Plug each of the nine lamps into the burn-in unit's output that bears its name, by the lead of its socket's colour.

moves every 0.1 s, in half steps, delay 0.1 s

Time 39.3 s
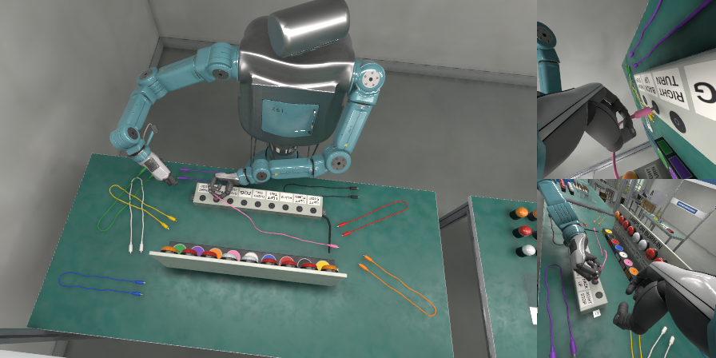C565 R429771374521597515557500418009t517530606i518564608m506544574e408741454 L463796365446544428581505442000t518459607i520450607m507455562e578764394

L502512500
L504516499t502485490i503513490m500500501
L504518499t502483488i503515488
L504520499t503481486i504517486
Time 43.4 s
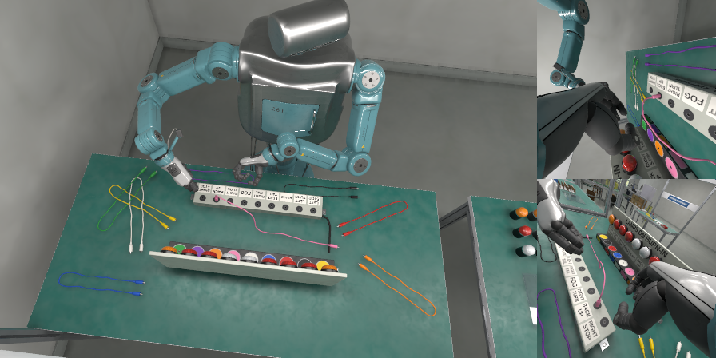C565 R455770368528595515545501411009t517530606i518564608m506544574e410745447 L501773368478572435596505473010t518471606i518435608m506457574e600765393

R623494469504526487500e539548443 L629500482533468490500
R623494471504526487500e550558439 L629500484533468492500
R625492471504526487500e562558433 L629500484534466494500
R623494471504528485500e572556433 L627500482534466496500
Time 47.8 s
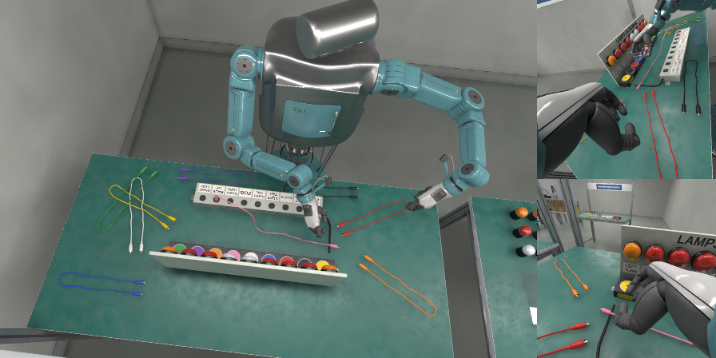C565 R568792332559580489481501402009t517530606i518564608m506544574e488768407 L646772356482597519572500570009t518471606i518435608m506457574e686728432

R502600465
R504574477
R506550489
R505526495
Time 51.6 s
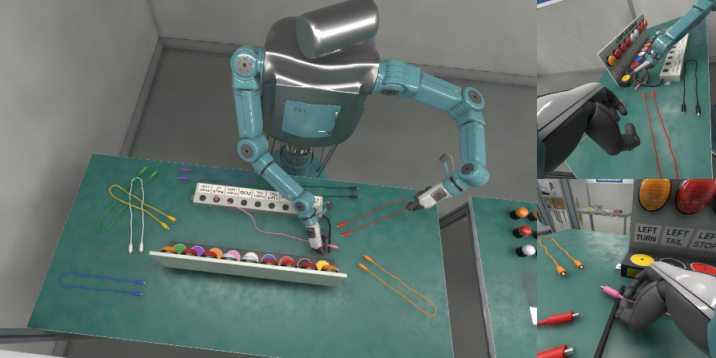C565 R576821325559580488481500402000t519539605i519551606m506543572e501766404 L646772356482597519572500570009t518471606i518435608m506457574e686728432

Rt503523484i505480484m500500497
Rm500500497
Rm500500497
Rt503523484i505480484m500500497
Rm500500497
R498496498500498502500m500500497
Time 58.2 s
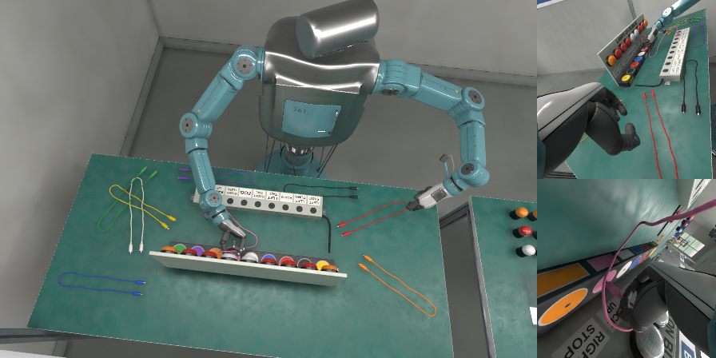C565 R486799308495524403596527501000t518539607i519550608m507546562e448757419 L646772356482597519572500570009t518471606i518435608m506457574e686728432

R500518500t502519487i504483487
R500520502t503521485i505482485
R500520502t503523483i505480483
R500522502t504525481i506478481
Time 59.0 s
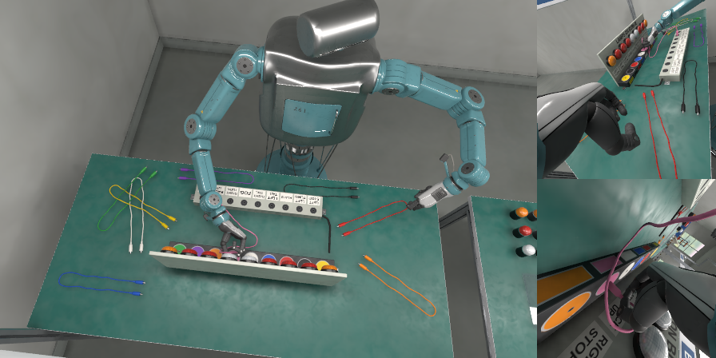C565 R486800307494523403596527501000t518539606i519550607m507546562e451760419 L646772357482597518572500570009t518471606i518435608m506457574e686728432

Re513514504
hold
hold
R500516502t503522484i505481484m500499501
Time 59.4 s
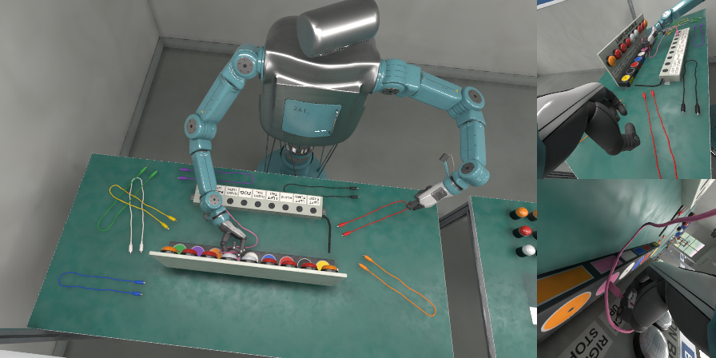C565 R486801307494523403596526501000t518539606i519550607m507546562e451760419 L647772357482597518572500570009t518471606i518435608m506457574e686728432

R500504500500500500500t501511493i502493493m500501503
R500502500t500496499i499508499m500499509
R500500502t499490502i498514501m500499507
R501496518t499488502i498515501
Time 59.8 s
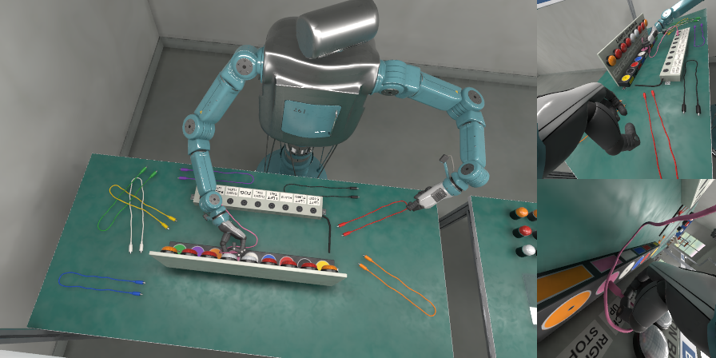C565 R486800308494524403596527501003t518534606i518560607m507544570e450759419 L646772356482597519572500570009t518471606i518435608m506457574e686728432

R503484530501500496500t500490502i499510501m500500502
R501458516509502490500t500496499i500503500m500500502
R501430492515502483500t500500499i500499500m500499504
R500410498520504476500t500502499e448422478
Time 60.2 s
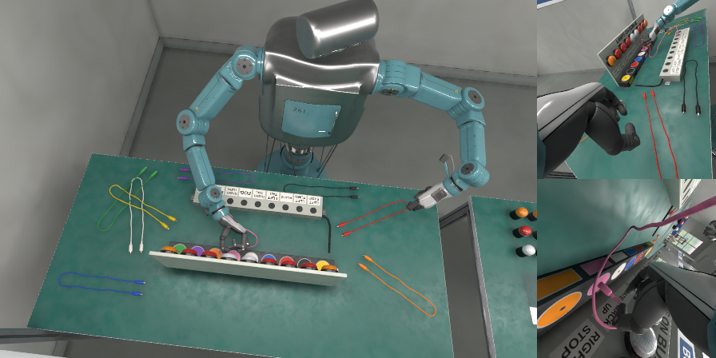C565 R486790310495531405598518501011t518528606i518565608m507543573e443752420 L646772356482597519572500570009t518471606i518435608m506457574e686728432

R502408524524504474500
R501416540522502476500
R503430542517500481500
R503444528512500486500
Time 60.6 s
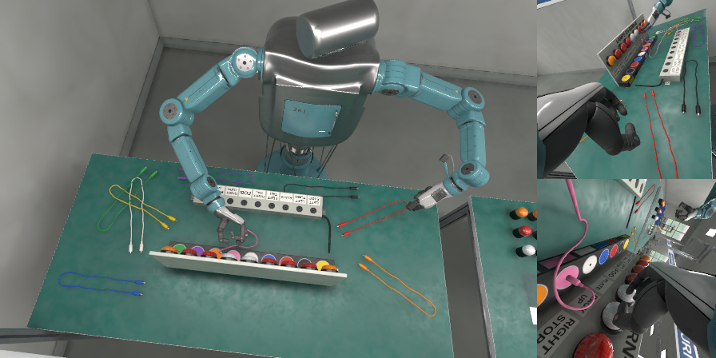C565 R486776317499543410600504501009t518529606i518565607m507543574e432738421 L646772356482597519572500570009t518471606i518435608m506457574e686728432

R502458514509500490500
R501478504
R500492500
hold
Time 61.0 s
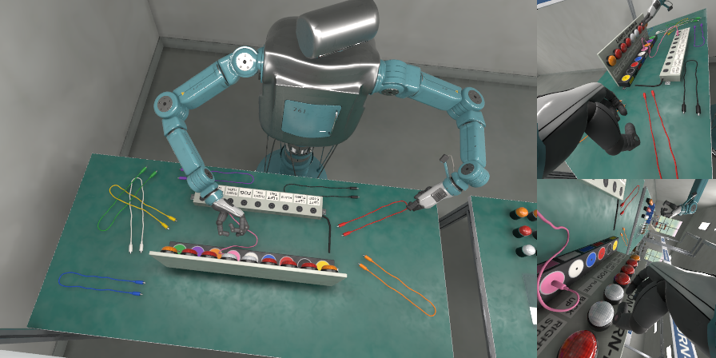C565 R486770319501547412600500501009t518529606i518565607m507543574e430734422 L646772356482597519572500570009t518471606i518435608m506457574e686728432

R500500500
hold
R500500500
Re507520505
Re514540510
Re520548511
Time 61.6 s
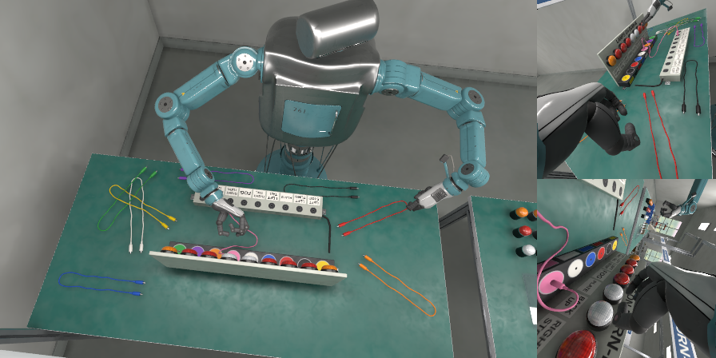C565 R486770319501547412600500501009t518529606i518565607m507543574e431738423 L646772356482597519572500570009t518471606i518435608m506457574e686728432

Re522548510
Re526548510
Re530552509
Re536552508
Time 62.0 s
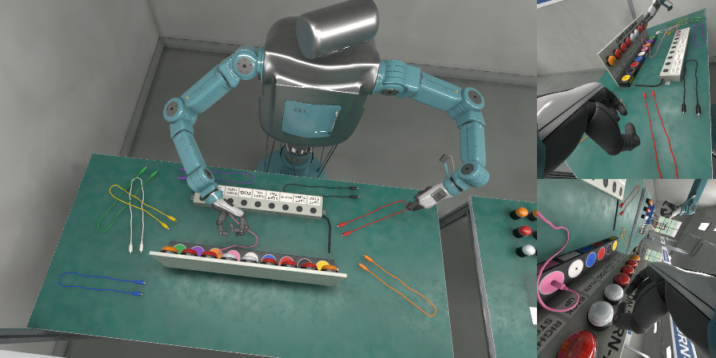C565 R486770319501547412600500501009t518529606i518565607m507543574e437748425 L646772356482597519572500570009t518471606i518435608m506457574e686728432

Re541554505
Re547552504
Re545546502
hold
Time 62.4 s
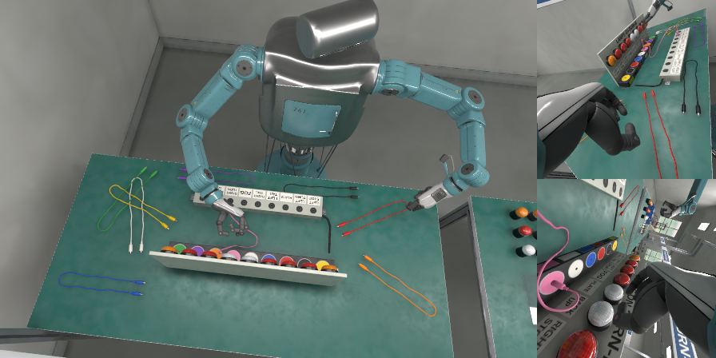C565 R486770319501547412600500501009t518529606i518565607m507543574e446759426 L646772356482597519572500570009t518471606i518435608m506457574e686728432

hold
hold
R489500516 L515504493502496502500
R475500535502502500500 L532508486503490504500
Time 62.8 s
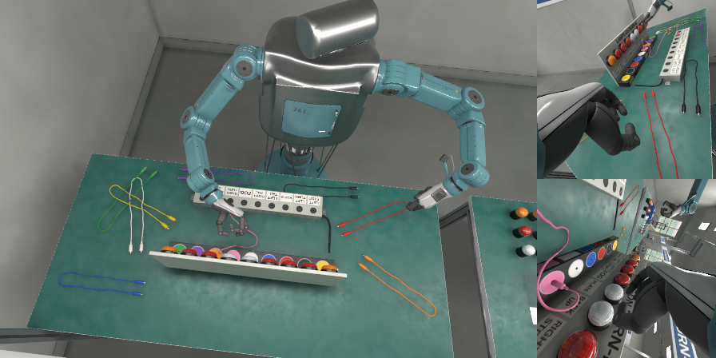C565 R486770320501547412600500501009t518529606i518565607m507543574e446760428 L647773356482596519571500570009t518471606i518435608m506457574e686728431

R462500553514510500500 L546512482508476509500
R456500562526518500500 L554516481513460514500
R454500565538526498500e464474539 L559516478514452520500
R454500563543532493500 L559516478512448522500
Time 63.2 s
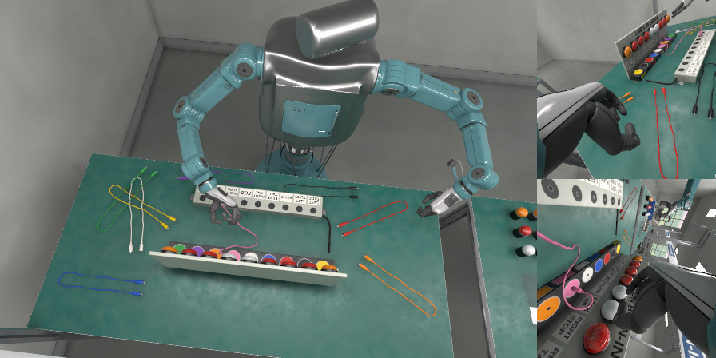C565 R476771332491561421599500489009t518529606i518565607m507543574e438755437 L657775352467592520552500586009t518471606i518435608m506457574e686731432

R457500558547536490500 L557516478510446523500
R459500556549536488500 L555516480508448523500
R460500553548536484500 L552516481506454521500
R460500551546536482500 L548514482503462518500
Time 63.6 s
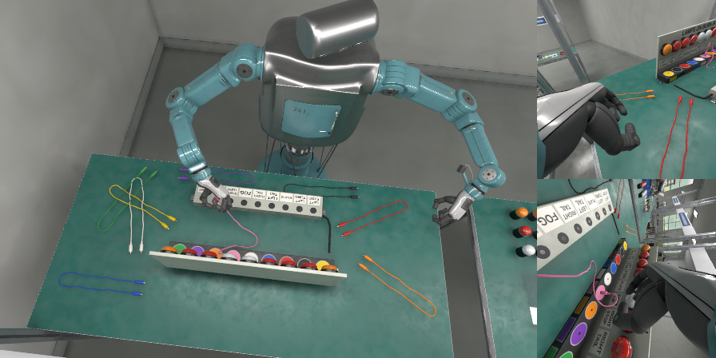C565 R467771345481584450593500464009t518529606i518565607m507543574e433749441 L668778347446584509517500598009t518471606i518435608m506457574e684736435

R460502551545534478500 L538510485502470512500
R458500552544534474500 L527506489501480508500
R458502554542536473500 L515504495501490504500
R458502554540536471500
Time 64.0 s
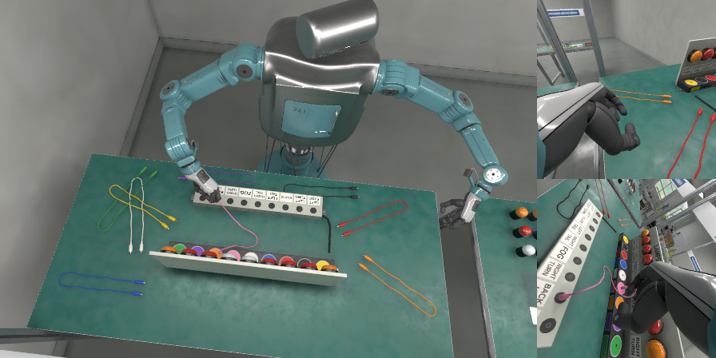C565 R459772358488598483581499441009t518529606i518565607m507543574e429743444 L674779344440580501502499600009t518471606i518435608m506457574e683738435

R459502556537534469500 L500500500
R457500556535532468500e494492538
R458500554529530471500
R464502549524526474500
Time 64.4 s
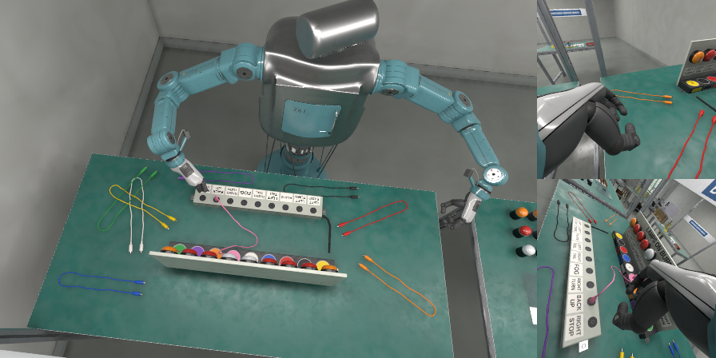C565 R451772370510599507564499423009t518529606i518565607m507543574e427741452 L674779344440580501502500600009t518471606i518435608m506457574e683738435

R472502539517518481500
R480502528510512486500
R489500516505506493500
hold
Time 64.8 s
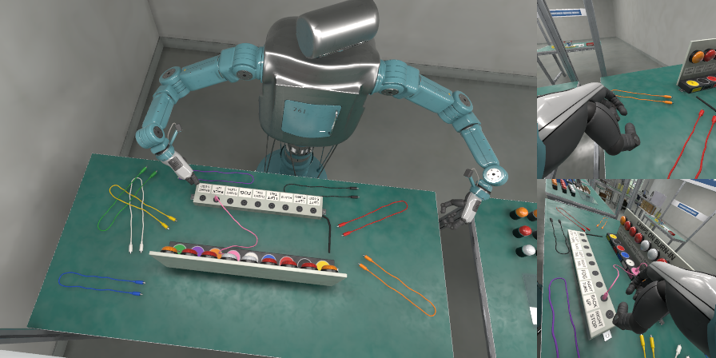C565 R447772377522597514556499417009t518529606i518565607m507543574e428742457 L674779344440580501502500600009t518471606i518435608m506457574e683738435

hold
hold
B500500497
B499502488
B498506475
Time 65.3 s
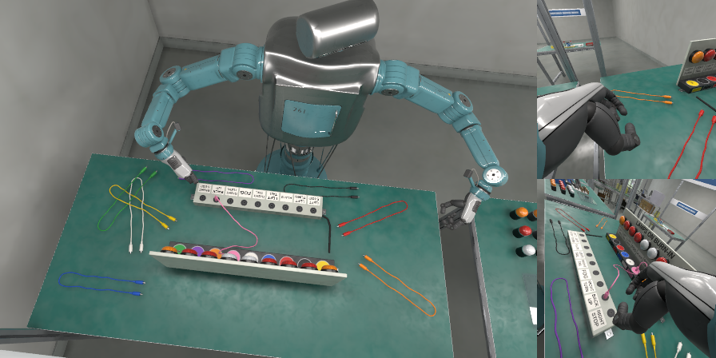C565 R446772379522597514555500416009t518529606i518565607m507543574e428742459 L673779343440580502503499600009t518471606i518435608m506457574e683738434

B498509462
R502500500 B497512450
B497514440
B497515433
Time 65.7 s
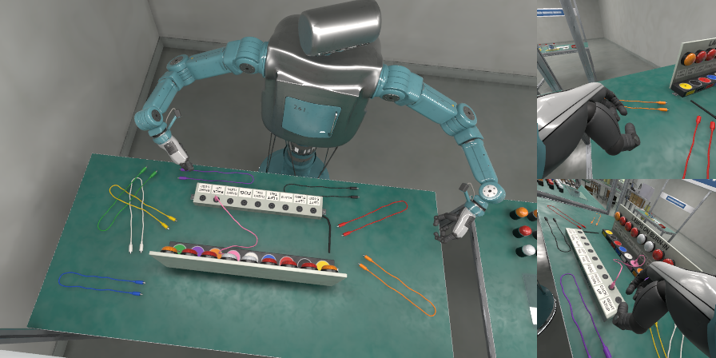C565 R441772396524597511542500409009t518529606i518565607m507543574e435742478 L660779327441580511518499598009t518471606i518435608m506457574e683738416

B496516429
B496517426
B496517425
B497516428
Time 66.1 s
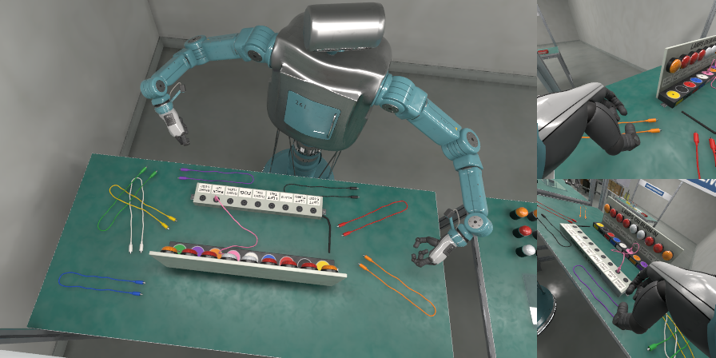C565 R437772427526597504518499402009t518529606i518565607m507543574e450742505 L632779306446580526542499591009t518471606i518435608m506457574e678738389

B497515433
B497514440
B497512448
B497509459
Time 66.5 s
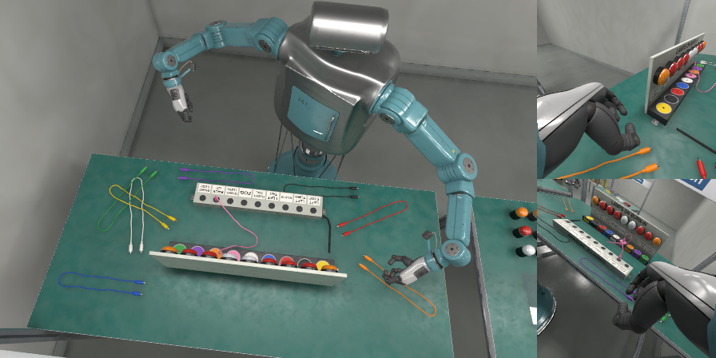C565 R439772447526597500502499400009t518529606i518565607m507543574e466742525 L612779296450580534556499583009t518471606i518435608m506457574e669738368

B498506472
B499503486
hold
hold
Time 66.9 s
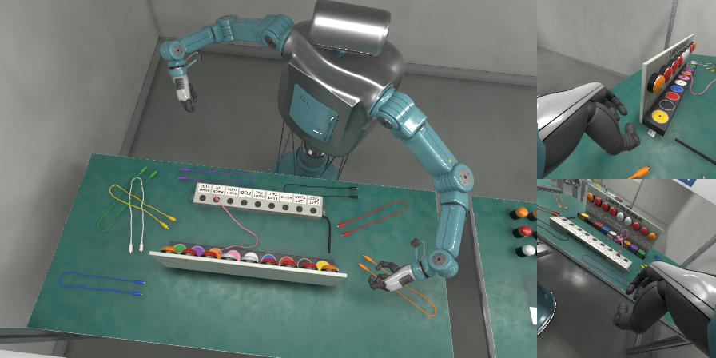C565 R440772454526597499497500400009t518529606i518565607m507543574e472742530 L605779294452580536560499580009t518471606i518435608m506457574e666738362

hold
hold
L513520502
L529542503
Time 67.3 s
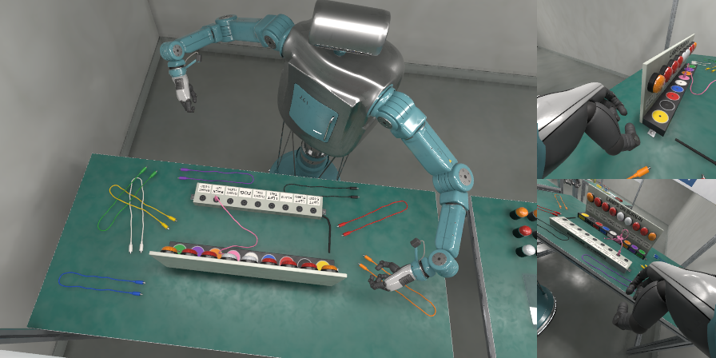C565 R440772453526597499497500400009t518529606i518565607m507543574e472742530 L606781294452580536560500580009t518471606i518435608m506457574e666738363

L548572506
L560592508
L556600509
L544594509500498500500
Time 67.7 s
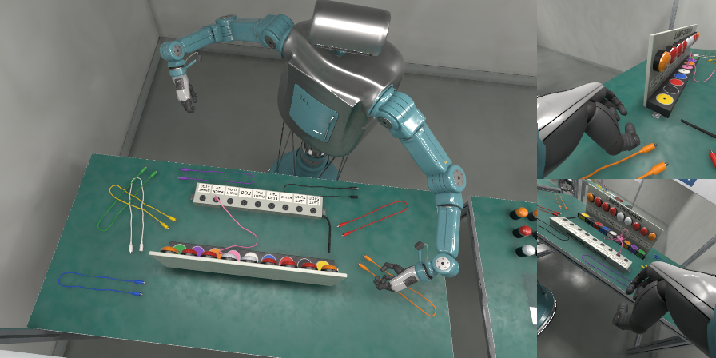C565 R440772453526597499497500400009t518529606i518565607m507543574e472742530 L617798296452580536560500580009t518471606i518435608m506457574e663746365

L524572508
L507548507
L501526504
L500514502
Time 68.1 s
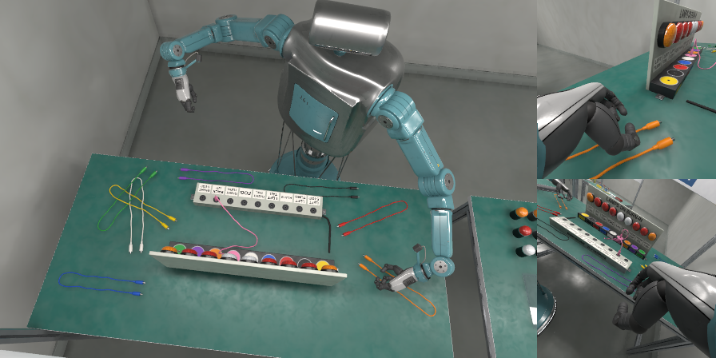C565 R440772453526597499497500400009t518529606i518565607m507543574e472742530 L620809297451579536559500581009t518471606i518435608m506457574e658751365

L502506500
L500502500
hold
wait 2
L489516506
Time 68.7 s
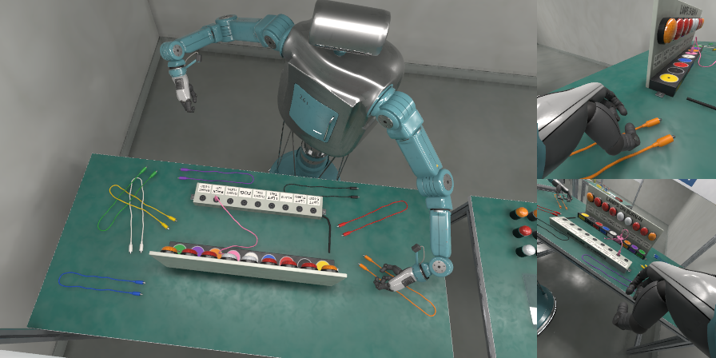C565 R440772453526597499497500400009t518529606i518565607m507543574e472742530 L620810297451580536559500581009t518471606i518435608m506457574e658751365

L478534514
L475540519
L478532516
L484526513
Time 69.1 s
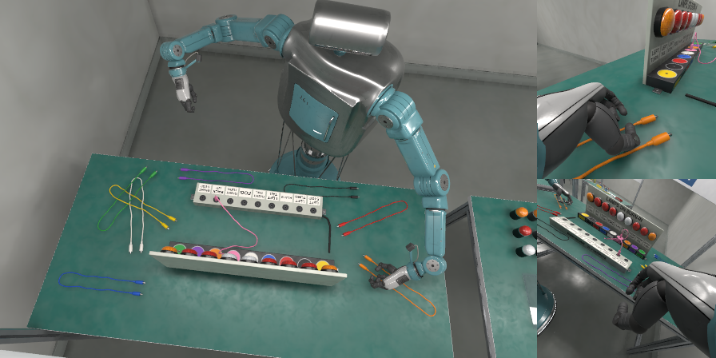C565 R440772453526597499497500400009t518529606i518565607m507543574e472742530 L616816300451580536559500581009t518471606i518435608m506457574e656755367

L487522508
L493518505
L496514503
L498512502
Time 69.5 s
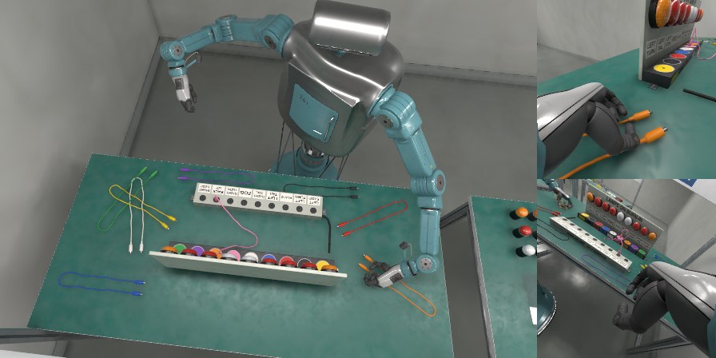C565 R440772453526597499497500400009t518529606i518565607m507543574e472742530 L614820301451580536559500581010t518471606i518435608m506457574e654756367

L498510502500500500500
hold
hold
Lt499495500i500504500
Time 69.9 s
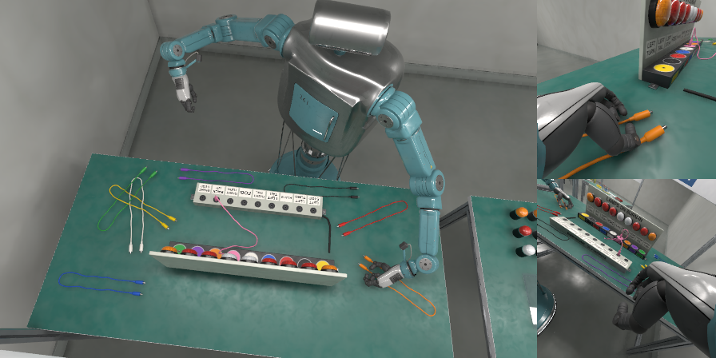C565 R440772454526597499497500400009t518529606i518565607m507543574e472742530 L614820301451580536559500580010t518471606i518436607m506457574e654756367

hold
hold
Li500504501
Lt499496500i500504501
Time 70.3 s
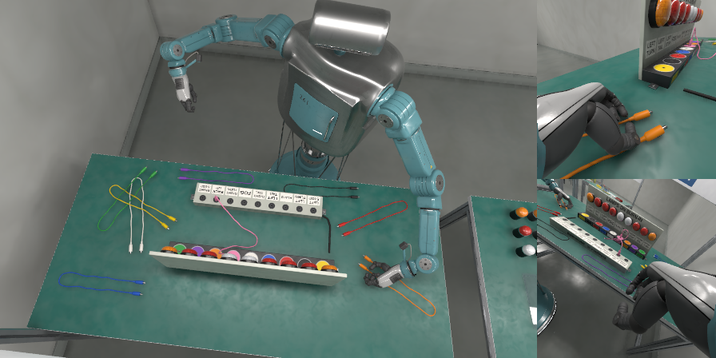C565 R440772454526597499497500400009t518529606i518565607m507543574e472742530 L614820301452580536559500581006t518470607i518439607m506457574e654756367

Lt499501500i500504501
L501510504i500505500
Li500505500
Li500505500
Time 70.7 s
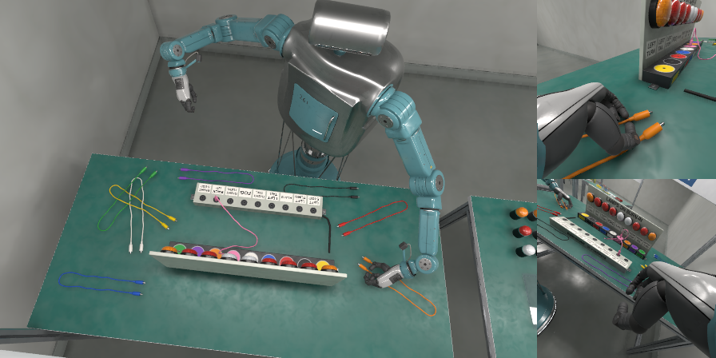C565 R440772454526597499497500400009t518529606i518565607m507543574e472742530 L614820301451580535559500581004t518470606i519444608m506457574e654756367

Li500505500
hold
Li500504499
Li500504499
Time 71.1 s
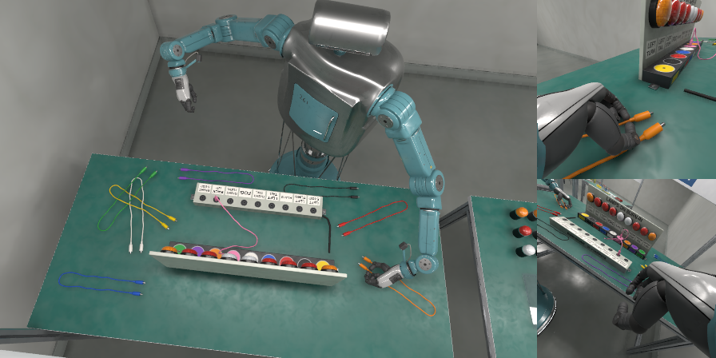C565 R440772454526597499497500400009t518529606i518565607m507543574e472742530 L614820301451580536559500581002t518469606i519448607m506457574e654756367

Li501504499
L501510504t500492497i502507496m500500499
Lt501482492i503514489m500500497
Lt502474485i505520482
